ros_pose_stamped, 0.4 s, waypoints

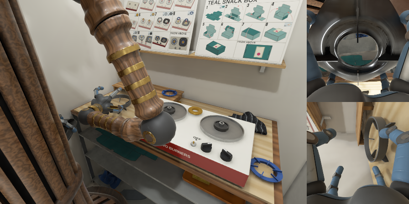R 476 -93 922, 99 -3 -14, -8 71 -70, 150, tips 0 -85 179, 84 0 179, 0 84 179, -84 0 179. L 219 166 812, 14 -10 -98, -17 98 -12, 195, tips 0 126 167, 127 0 167, 0 -127 167, -127 0 167. Base. Camera -374 -473 1362, 88 11 -47, 12 -99 -1
right_pose: {position: {x: 0.4758, y: -0.0927, z: 0.9218}, orientation: {x: -0.279, y: 0.702, z: -0.262, w: 0.600}}
right_gripper: {position: 0.1497}
right_thumb: {thumb_x: 0.0000, thumb_y: -0.0848, thumb_z: 0.1786}
right_index: {index_x: 0.0844, index_y: -0.0001, index_z: 0.1786}
right_middle: {middle_x: 0.0001, middle_y: 0.0845, middle_z: 0.1787}
right_ring: {ring_x: -0.0841, ring_y: 0.0001, ring_z: 0.1790}
left_pose: {position: {x: 0.2186, y: 0.1658, z: 0.8117}, orientation: {x: -0.089, y: 0.992, z: -0.057, w: 0.066}}
left_gripper: {position: 0.1954}
left_thumb: {thumb_x: 0.0000, thumb_y: 0.1264, thumb_z: 0.1672}
left_index: {index_x: 0.1266, index_y: 0.0003, index_z: 0.1674}
left_middle: {middle_x: 0.0001, middle_y: -0.1269, middle_z: 0.1675}
left_ring: {ring_x: -0.1268, ring_y: 0.0002, ring_z: 0.1674}
base: {forward: 0.0000, left: 0.0000, turn_left: 0.000}

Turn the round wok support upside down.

right_pose: {position: {x: 0.4751, y: -0.0926, z: 0.9155}, orientation: {x: -0.279, y: 0.702, z: -0.262, w: 0.600}}
right_gripper: {position: 0.1503}
right_thumb: {thumb_x: 0.0000, thumb_y: -0.0849, thumb_z: 0.1786}
right_index: {index_x: 0.0850, index_y: -0.0001, index_z: 0.1789}
right_middle: {middle_x: 0.0001, middle_y: 0.0848, middle_z: 0.1792}
right_ring: {ring_x: -0.0844, ring_y: 0.0001, ring_z: 0.1790}
left_pose: {position: {x: 0.2188, y: 0.1656, z: 0.8065}, orientation: {x: -0.089, y: 0.992, z: -0.057, w: 0.066}}
left_thumb: {thumb_x: -0.0060, thumb_y: 0.0854, thumb_z: 0.1782}
left_index: {index_x: 0.0601, index_y: -0.0006, index_z: 0.1804}
left_middle: {middle_x: 0.0011, middle_y: -0.0628, middle_z: 0.1805}
left_ring: {ring_x: -0.0638, ring_y: -0.0006, ring_z: 0.1794}
base: {forward: -0.0001, left: -0.0001, turn_left: 0.000}
